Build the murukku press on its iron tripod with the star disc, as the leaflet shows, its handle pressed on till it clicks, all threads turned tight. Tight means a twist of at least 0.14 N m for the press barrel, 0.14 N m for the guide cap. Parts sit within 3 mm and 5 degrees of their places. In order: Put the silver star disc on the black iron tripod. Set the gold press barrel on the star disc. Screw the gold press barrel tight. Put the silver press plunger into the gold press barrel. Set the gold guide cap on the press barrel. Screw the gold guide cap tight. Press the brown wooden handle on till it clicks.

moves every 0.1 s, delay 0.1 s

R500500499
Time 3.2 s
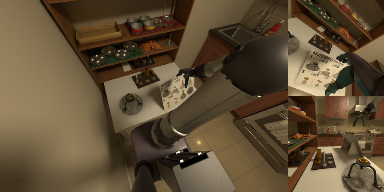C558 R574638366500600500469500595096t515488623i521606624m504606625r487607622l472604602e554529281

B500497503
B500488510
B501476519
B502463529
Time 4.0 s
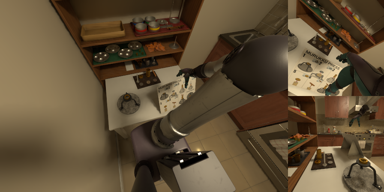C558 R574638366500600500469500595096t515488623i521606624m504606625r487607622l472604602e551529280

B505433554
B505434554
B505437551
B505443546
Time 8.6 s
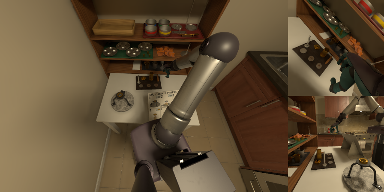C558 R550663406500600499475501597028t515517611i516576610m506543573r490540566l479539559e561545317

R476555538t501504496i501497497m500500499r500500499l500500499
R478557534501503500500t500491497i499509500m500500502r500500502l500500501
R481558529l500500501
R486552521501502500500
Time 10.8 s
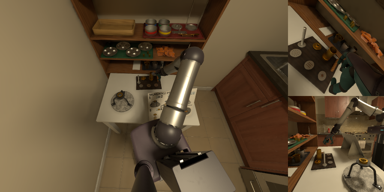C558 R539694422500600500480500598032t516515607i516579608m506543574r490540566l479539560e559573343

R500526499e502527501
R500531499e502531501
R500531499e501532501
R500529499e500531500
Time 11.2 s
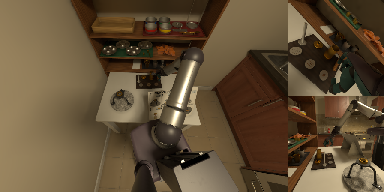C558 R539695422500600500480500598032t516515607i516579608m506543574r490540566l479539560e559573343

R500530499e500531500
R500530499e500531500
R500526499e498528500
R500518499e497521498
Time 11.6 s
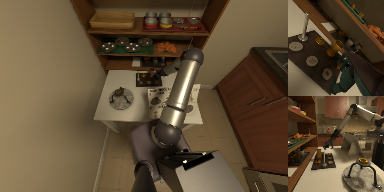C558 R539695422500600500480500598032t516515607i516579608m506543574r490540566l479539560e559573343

hold
hold
hold
hold
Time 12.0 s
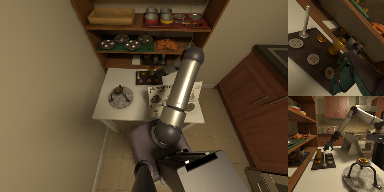C558 R539693422500600500480500598032t516515607i516579608m506543574r490540566l479539560e559572343

hold
R499509499
R499518499
R499526498
R499528498
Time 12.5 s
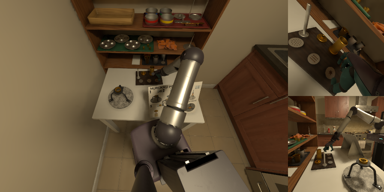C558 R539695422500600500480500598032t516515607i516579608m506543574r490540566l479539560e559573344

R499525498
R499519499
R500511499
hold
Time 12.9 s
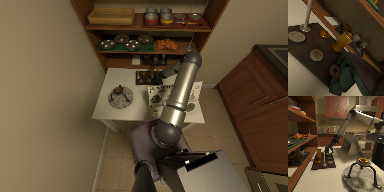C558 R539703422500600500480500598032t516515607i516579608m506543574r490540566l479539560e561580346

hold
R500500499
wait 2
Rt501506499i501495499
hold
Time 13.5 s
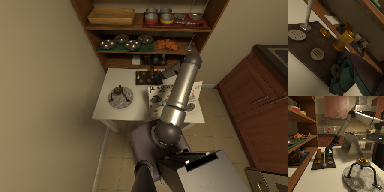C558 R539705422500600500480500598032t516515607i516579608m506543574r490540566l479539560e562581346

hold
Rt500501500i500498500
Rr500500499
Rt499503499i500496499m500500497r500500497l500500498
Rt500503499l501500497
Rt500504499i500496499m500500497r500500497
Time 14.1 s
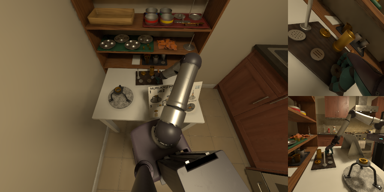C558 R539705422500600500480500598025t516519607i516574607m506543573r490540565l479539559e562581346

Rm500500497r500500497l501501497
Rm500500497r500500497
Rm500500497r500500497l500500498
Ri501495499m500500497l500500498
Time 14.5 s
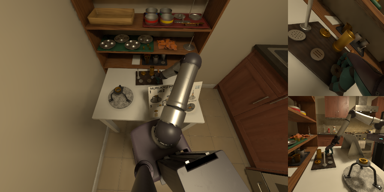C558 R539705422500600500480500598024t516520606i516574607m506544569r490540561l479540555e562581346

Rm500500497r500501498l500500498
hold
R500499499t500504499m500500497r500501498l500501498
R500498499
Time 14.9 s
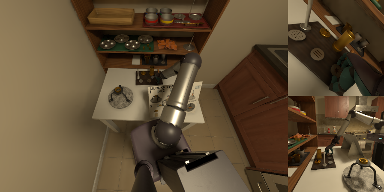C558 R539705422500600500480500598024t516520606i517574607m506544566r490541559l479540553e562581346

R500497499
R500494499m500501499r499501499l500501499
R500491499
R499484499
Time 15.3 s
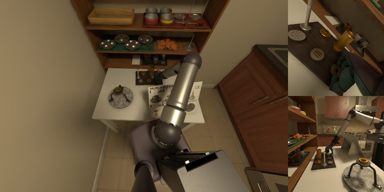C558 R539704422500600500480500598024t516520606i517574608m506544563r490541557l478541551e562580346

R496476498r500501499
R488469493500501500500
R475465486
R462464478
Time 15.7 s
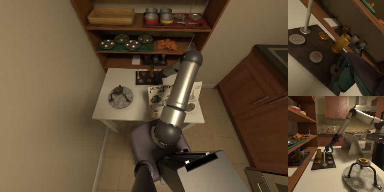C558 R538698422500600500480500598025t516520607i517574608m506544563r490542556l478542551e559576344

R453465473500501500500
R447467469500502500500
R443470467
R442472466500502500500
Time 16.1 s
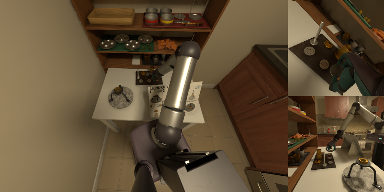C558 R525688415500600500481500598025t516520607i517574608m506544563r490542556l478542551e548563341

R441473466500502500500
R441474466
R441476466500502500500e438474472
R441477466e436477467
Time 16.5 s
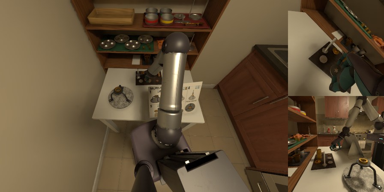C558 R505678403500600500483500599025t516520607i517574608m506544563r490542556l478542551e526551332

R440478465499502500500e433480462
R442479466e430484457
R445481468e430489454
R449483471500501500500e429495449
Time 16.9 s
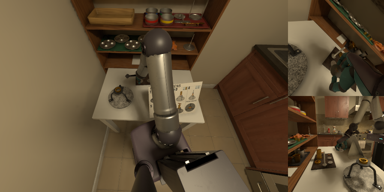C558 R489673394500600500485500599025t516520607i517574608m506545563r490542556l478542551e511546324

R454485473500501500500e426502444
R457487475500501500500e424511438
R459487476e426518435
R455487475501501500500e429525429
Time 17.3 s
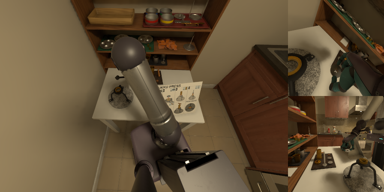C558 R472668385500600499487501599025t516520607i517574608m506545563r490542556l478542551e484546303

R449485471501501500500e433531423
R445487469501502500500e440537422
R445489468e450540426
R455497474e464536444
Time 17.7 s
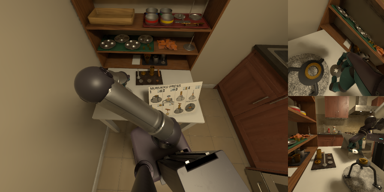C558 R459665378500600499488501599025t516520607i517574608m506544563r490542556l478542551e469553286

R468504481e477528464
R482507489500501500500t501504499r500501500e487518482
Re494509492
hold
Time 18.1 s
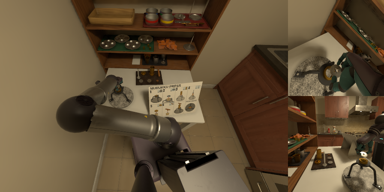C558 R447665371500600500489500599025t517520607i517574608m506544563r490543556l478542551e460563272

hold
hold
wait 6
R502499500
R503499500
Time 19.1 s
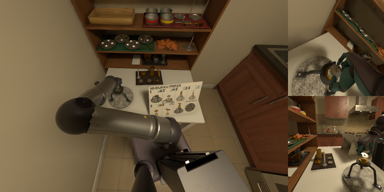C558 R446665371500600500490500599025t517519607i517574608m506545563r490543556l478542551e459563272

hold
hold
hold
R502506500500502500500
R502513500500504500500
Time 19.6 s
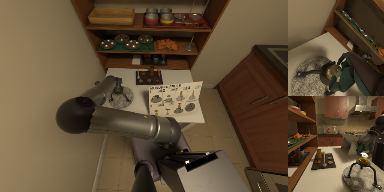C558 R446665371500600500490500599025t517519607i517574608m506544563r490543556l478542551e459563272

R502519500500505500500
R502520500
R502517500
R502512500
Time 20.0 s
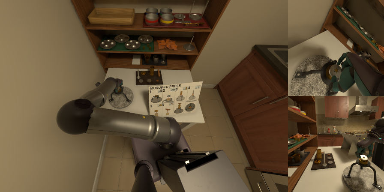C558 R447670371500600500494500600025t517519607i517574608m506544563r490543556l478542551e457567272

R502507500
hold
hold
hold
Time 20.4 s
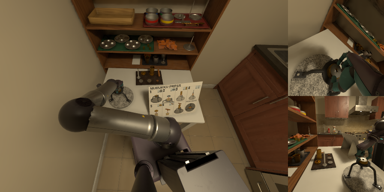C558 R447673371500600500494500600025t517519607i517574607m506545563r490543556l478542551e456568274

R501500498
R501499498
hold
R501500498
hold
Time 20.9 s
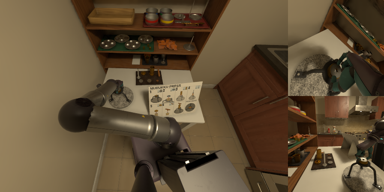C558 R447673371500600500494500600025t517519607i517574607m506545563r490543556l478542551e456568274

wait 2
Ri500497499
R501500500t500501500i500499500
Rt500499500i500501500
R501500500t499497501i500503500
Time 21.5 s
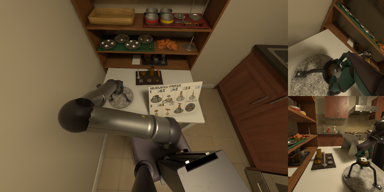C558 R447673371500600500494500600025t517519607i517574607m506544563r490543556l478542551e456568274

Rt499497501
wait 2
Rt500498501
Rt500497501
R501497499
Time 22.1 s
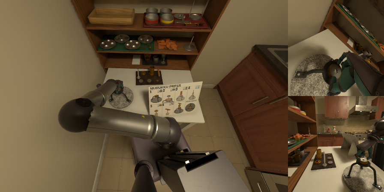C558 R446673371500600500494500600028t517518607i517577607m506545563r490543556l478542551e456568274

R501492499t499497501
R501486499t500498500i500501500m500500501
R502481499t500500499m500499505r500500503l500499501
R502481499t500501499m500500506r500498506l501498505e500499488
